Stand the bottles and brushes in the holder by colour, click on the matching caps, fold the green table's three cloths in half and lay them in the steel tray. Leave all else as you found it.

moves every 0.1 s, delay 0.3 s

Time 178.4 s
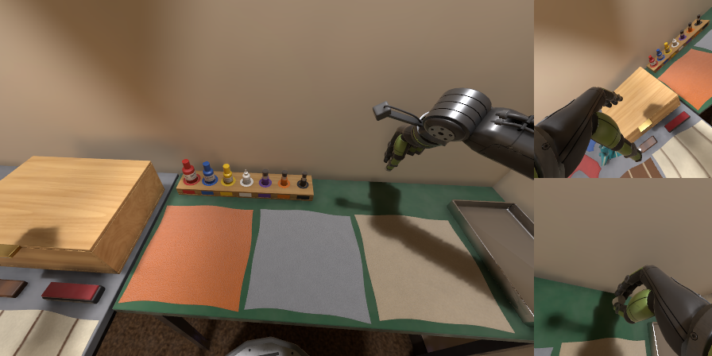C545 R577593357499600503538497593010t516532624i524556625m506558626r490543556l478542551e625555278 L378546290500600500479500402096t515512623i521394624m504394625r487393622l472396602e366553217 E492545

R459500503500493500500
R459500503500494500500
R458500502500493500500
R458499502500493501500
R459499502500493501500
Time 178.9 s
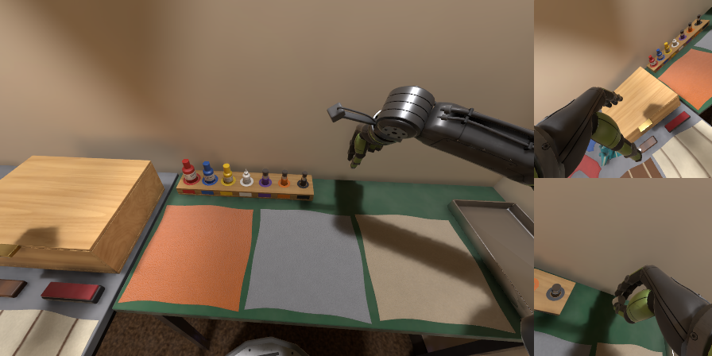C545 R554592358499600503525497597010t516532624i524556625m506558626r490543556l478542551e616555293 L378546290500600500479500402096t515512623i521394624m504394625r487393622l472396602e366553217 E492545

R459499503500493500500e474497523
R460500503500494500500e472496522
R459499502500494500500e470498521
R459499502501493500500e470499519
R459499503501493500500
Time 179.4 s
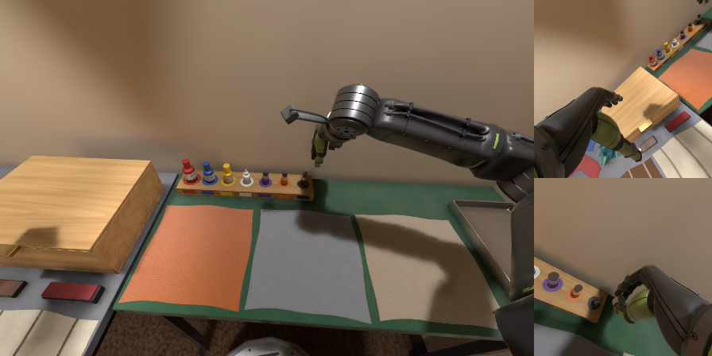C545 R530592360498600503512498599010t516532624i524556625m506558626r490543556l478542551e602555306 L378546290500600500479500402096t515512623i521394624m504394625r487393622l472396602e366553217 E492545

R460499503500493501500
R460500502500493501500
R459499502501493500500
R460499502501494500500e466498511
R463503502500494501500e469498509
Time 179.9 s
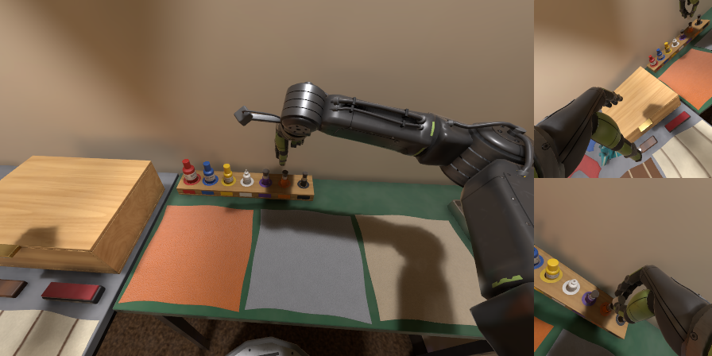C545 R507593361497600502499498600010t516532624i524556625m506558626r490543556l478542551e585555317 L378546290500600500479500402096t515512623i521394624m504394625r487393622l472396602e367553217 E492545

R471511501500495501500
R480514500501496500500t501521492i498492497m499489495
R488512500t501519493i498493497m499490495
R494509500500499500500t501517494i498494498m499491496
hold
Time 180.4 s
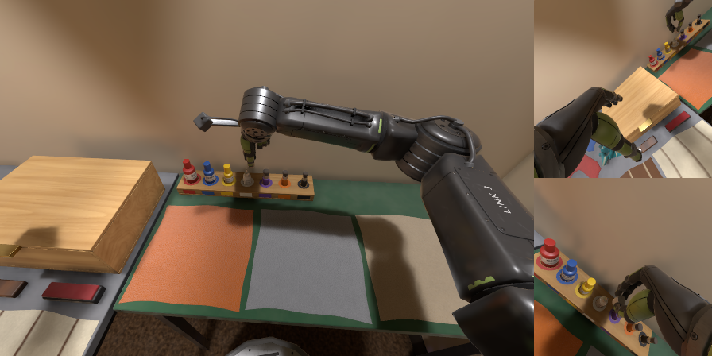C545 R487596362497600502488498599010t516532624i524556625m506558626r490543556l478542551e569555322 L378546290500600500479500402096t515512623i521394624m504394625r487393622l472396602e367553217 E492545

Rt500516495
hold
hold
hold
hold
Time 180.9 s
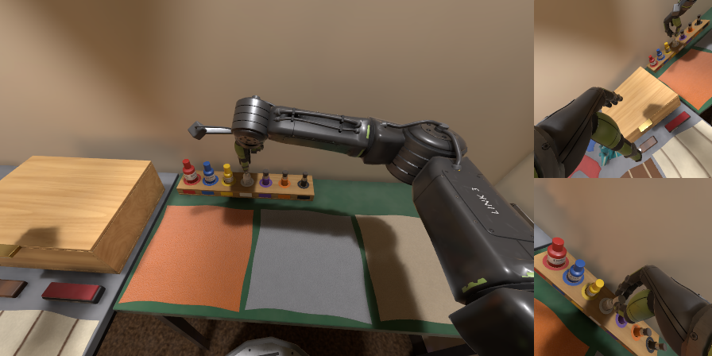C545 R484600363498600502486498599009t516533624i524557625m505558626r490543556l478542551e565558322 L379546290500600500479500402096t515512623i521394624m504394625r487393622l472396602e367553217 E492545

R502499498
hold
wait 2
R500500499505500500500
R500501500509500500500
R500502500507500500500
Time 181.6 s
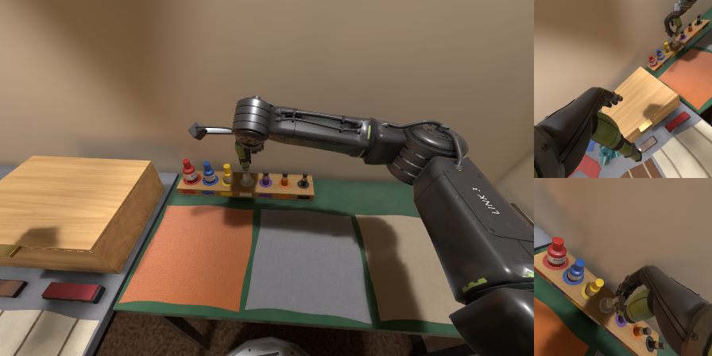C545 R484600362497600502487498599009t516533624i524557625m505558626r490543556l478542551e566558322 L378546290500600500479500402096t515512623i521394624m504394625r487393622l472396602e367553217 E492545

R501504499
R501505499
R501504500
R501502500
Rt499516495i498492497
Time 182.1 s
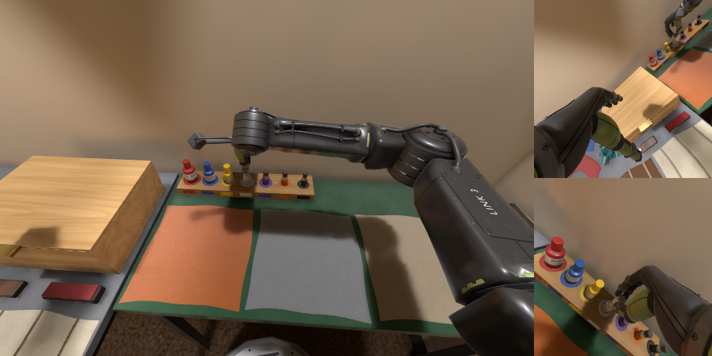C545 R484601363498599511486489598009t516533624i524557625m505558626r490543556l478542551e566559322 L378546290500600500479500402096t515512623i521394624m504394625r487393622l472396602e367553217 E492545

hold
hold
R501499500498500501500
R501499501496500502500
R502501500
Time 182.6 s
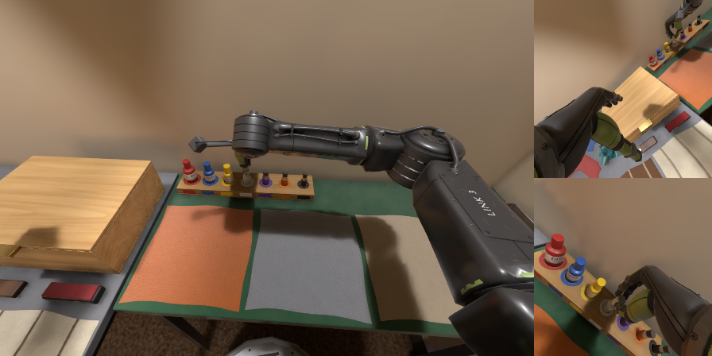C545 R484603363498599511487489598010t515532624i524556625m505558626r490543556l478542551e566560322 L378546290500600500479500402096t515512623i521394624m504394625r487393622l472396602e367553217 E492545

R501502499
R501503499
R501503499
R501503499
R501502500
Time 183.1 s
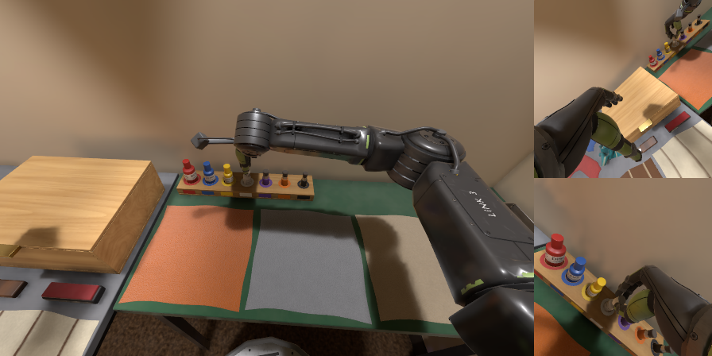C545 R484603363496600507487492599010t515532624i523556625m505558626r490543556l478542551e566560322 L378546290500600500479500402096t515512623i521394624m504394625r487393622l472396602e367553217 E492545

R501502500
R501503499
R501505499t500518494m500490495
R502506499t500520493i498492497m500489495
R502505499499500500500t500523491i498490496m500488494
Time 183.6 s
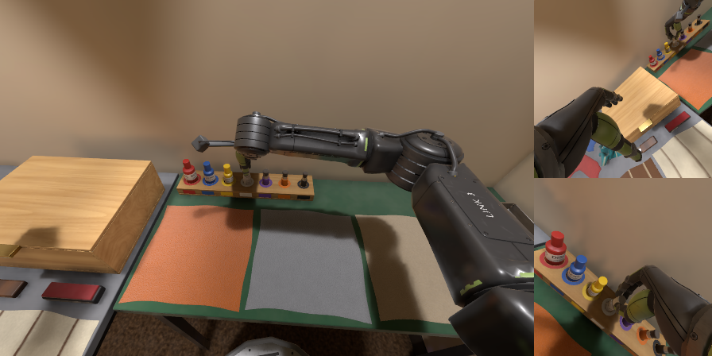C545 R484605363496600507487492599009t515532624i523556625m505558626r490543556l478542551e566561322 L378546290500600500479500402096t515512623i521394624m504394625r487393622l472396602e367553217 E492545

Rt501524491m500487494
hold
hold
R502505500
R501506500
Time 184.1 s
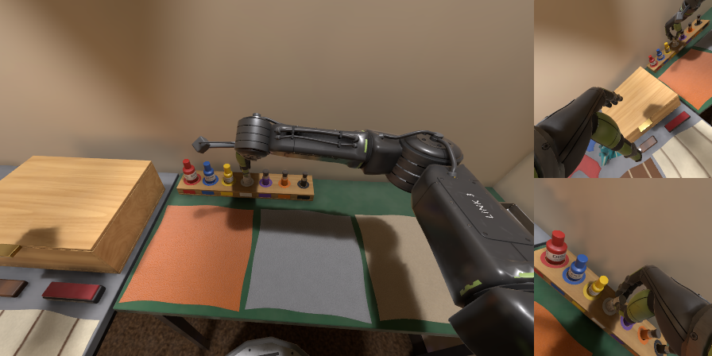C545 R484606363496600507487492599009t515533624i523556625m506558625r490543556l478542551e566562322 L378546290500600500479500402096t515512623i521394624m504394625r487393622l472396602e367553217 E492545

hold
hold
R502503499
R502501499
R502499500
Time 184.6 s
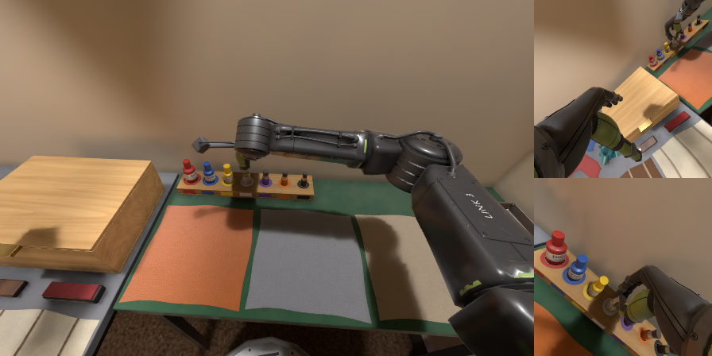C545 R484606364495600508487492599009t515533624i524556625m507558626r490543556l478542551e566562322 L378546290500600500479500402096t515512623i521394624m504394625r487393622l472396602e367553217 E492545

R501497499
R501495499
R501495499t500516494i499494497m499489495
hold
R501498499i499494498
